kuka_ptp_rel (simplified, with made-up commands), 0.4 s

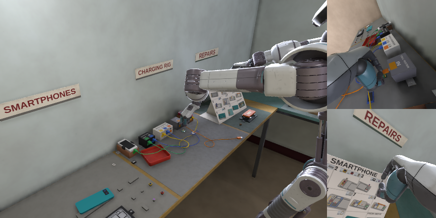R joints 114 72 -123 109 34 -42 79, 718 -445 283, 26 0 -96, 95 -17 26, 4, tips 24 41 133, 27 76 136, 9 54 93. L joints 86 11 -114 66 73 -97 168, 716 96 38, 9 6 -99, 26 -96 -3, 0, tips 23 -50 134, 27 -67 136, 9 -55 84. Torso joints 558. Base. Camera -235 1059 825, 70 -57 -44, -63 -78 0

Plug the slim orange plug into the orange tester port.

R: PTP_REL {A1 0.12, A2 0.00, A3 0.06, A4 -0.01, A5 0.09, A6 -0.03, A7 -0.09}
R: GRIP(4.0)
L: PTP_REL {A1 0.69, A2 -0.45, A3 -0.93, A4 -0.69, A5 0.94, A6 0.58, A7 -0.37}
L: GRIP(0.3)
L: SET_middle({middle_x 0.0, middle_y 0.1, middle_z 1.0})
